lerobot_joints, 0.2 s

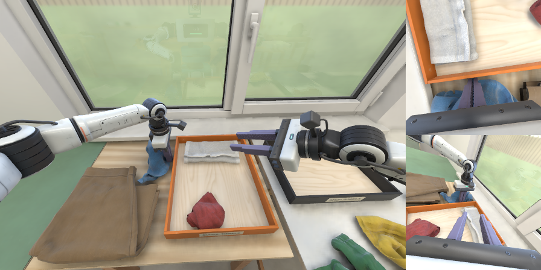R joints 56 70 -61 129 -106 33 -9, 482 -109 215, 54 70 -47, 84 -49 23, 39. L joints 80 24 -91 67 -96 79 -44, 574 149 22, 4 -3 -100, -100 -4 -3, 4. Torso joints 293. Base. Head 0 41. Camera 154 0 529, 75 0 -66, 0 -100 0
{"right_j1.pos": 56.1, "right_j2.pos": 69.6, "right_j3.pos": -60.7, "right_j4.pos": 128.8, "right_j5.pos": -105.8, "right_j6.pos": 32.9, "right_j7.pos": -8.8, "right_grip.pos": 30, "left_j1.pos": 80.1, "left_j2.pos": 23.9, "left_j3.pos": -91.3, "left_j4.pos": 67.1, "left_j5.pos": -96.3, "left_j6.pos": 78.8, "left_j7.pos": -43.7, "left_grip.pos": 3, "t1.pos": 292.6, "forward.pos": 0.0, "left.pos": 0.0, "turn_left.pos": 0.0, "pan.pos": 0.1, "tilt.pos": 41.2}

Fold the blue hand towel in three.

{"right_j1.pos": 56.1, "right_j2.pos": 69.6, "right_j3.pos": -60.7, "right_j4.pos": 128.7, "right_j5.pos": -105.9, "right_j6.pos": 32.9, "right_j7.pos": -8.8, "right_grip.pos": 30, "left_j1.pos": 82.1, "left_j2.pos": 24.6, "left_j3.pos": -90.4, "left_j4.pos": 68.4, "left_j5.pos": -95.2, "left_j6.pos": 81.1, "left_j7.pos": -43.5, "left_grip.pos": 0, "t1.pos": 292.7, "forward.pos": 0.0, "left.pos": 0.0, "turn_left.pos": 0.0, "pan.pos": 0.0, "tilt.pos": 41.2}
